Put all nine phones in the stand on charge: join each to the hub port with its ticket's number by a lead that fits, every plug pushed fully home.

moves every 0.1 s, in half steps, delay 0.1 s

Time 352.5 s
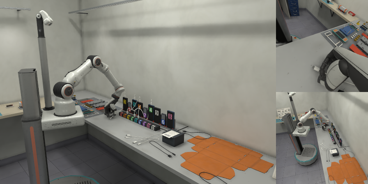C514 R433687758517595472411527538000t524557654i527574656m509562597r486557587l470556579e408545709

Rt500492501m500500503r499501505l500499502
Rm500500503r500500503l500500502
Rm500500503l500500503
Rm500500503r500500501
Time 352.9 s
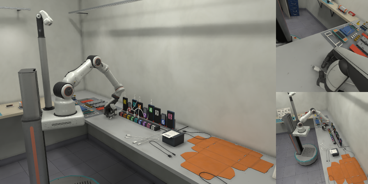C514 R433687758517595472411527538003t524549654i525584656m509562601r486557593l470556582e408545709

Rm500500503l500500502
Rm499500503
R500500498l501500501
R500504498
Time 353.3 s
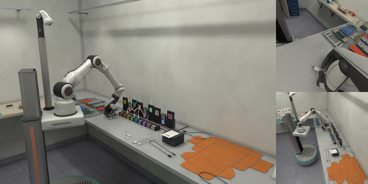C514 R433687758517595472411527538003t524549654i525585657m509561605r486557594l469556584e408545709

R500506498
hold
hold
R499502496
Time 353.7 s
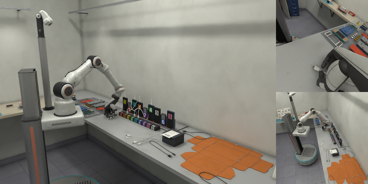C514 R433687758517595473411527538003t524549654i525584656m509561605r486557594l470556584e409546710

Ri500501501
hold
hold
Rt500503500i501498500
Rt500505500i501496500
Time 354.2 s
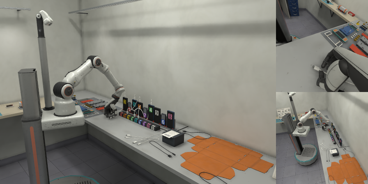C514 R433687758517595473411527538003t524549654i526585656m508561605r486557594l470556584e409546710

Ri501496500
Rt500504500i500496500
Rt500503500i500496500
Rt500503500i500496500
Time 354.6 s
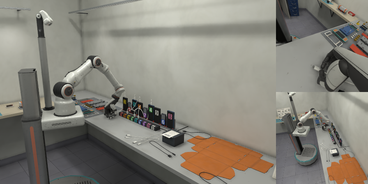C514 R433688758517595473411527538000t524554655i527580656m508561605r486557594l470556584e409546710

Rt500503500i500495500
Rt500504500i500496500
Rt500500499i499500500
Rt501502498i500498498m500501498r500500498l500500499
